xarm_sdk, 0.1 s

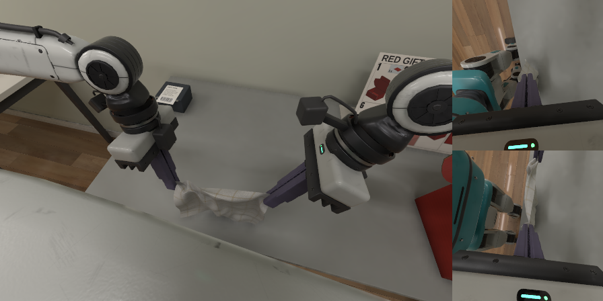R 288 -24 226, -18 37 -91, 98 6 -17, 2. L 271 196 189, -16 -16 -97, 98 5 -17, 2. Base. Head 18 55. Camera 138 22 575, 55 18 -82, 31 -95 0
right.set_servo_cartesian([287.7, -24.3, 225.8, -169.2, -21.9, 89.4])
right.set_gripper_position(12)
left.set_servo_cartesian([270.7, 195.8, 188.8, -170.0, 8.7, 94.6])
left.set_gripper_position(13)
base.move(0.0, 0.0, 0.0)
head.move(18.0, 55.0)

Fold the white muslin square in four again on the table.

right.set_servo_cartesian([291.1, -27.0, 215.7, -169.2, -21.7, 89.4])
right.set_gripper_position(2)
left.set_servo_cartesian([273.6, 197.9, 176.2, -170.0, 7.9, 94.5])
left.set_gripper_position(1)
base.move(-0.1, 0.0, 0.0)
